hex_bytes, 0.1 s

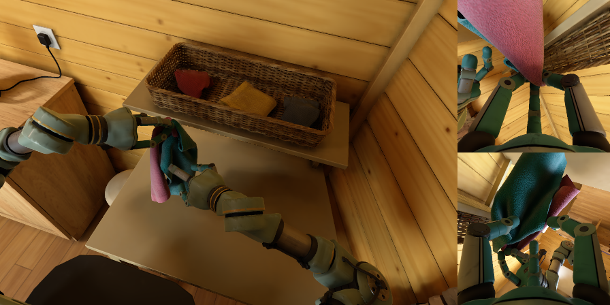R -73 586 378, -58 47 66, -75 0 -66, 50, tips 0 -35 145, 28 16 145, -28 16 145. L -120 496 454, 75 44 49, -57 7 82, 2, tips 0 13 147, 3 -2 146, -9 -3 150. Base. Camera 874, 6 79 61, 100 -7 0

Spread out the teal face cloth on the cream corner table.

7E88188527957E67BC8F9800800800800800800800800800800800800800800800A24800800800800800800800800800800800800
